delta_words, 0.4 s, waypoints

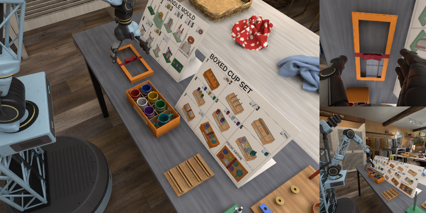R -150 792 938, 1 100 1, 86 -1 52, 146, tips 0 -86 176, 30 84 178, 0 84 179, -30 84 178. Base. Camera 863, 0 80 61, 100 0 0

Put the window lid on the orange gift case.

R left 1 down 43 near 3 cw 1 open 1t500499501i500500500m500500500r500500500 B500500500
